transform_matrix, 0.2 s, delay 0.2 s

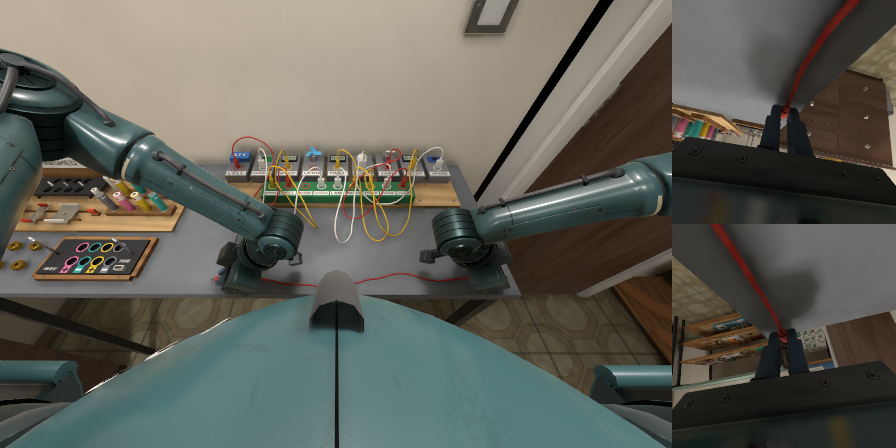R 325 -330 25, 1 -69 -72, 100 -1 2, 10. L 320 230 23, 0 69 -72, -100 -2 -2, 10. Base. Head 0 52. Camera 105 0 475, 62 0 -79, 0 -100 0
right matrix: 0.023 1.000 0.007 0.325 0.720 -0.011 -0.694 -0.330 -0.694 0.021 -0.720 0.025; gripper: 0.010
left matrix: 0.025 -1.000 0.003 0.320 -0.719 -0.016 0.695 0.230 -0.695 -0.019 -0.719 0.023; gripper: 0.010
base: 0.000 0.000 0.000
head: 0.002 0.906

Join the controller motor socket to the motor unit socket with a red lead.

right matrix: 0.316 0.948 0.043 0.383 0.811 -0.246 -0.531 -0.263 -0.493 0.203 -0.846 0.083; gripper: 0.000
left matrix: 0.318 -0.947 0.040 0.342 -0.813 -0.251 0.526 0.233 -0.488 -0.199 -0.850 0.059; gripper: 0.000
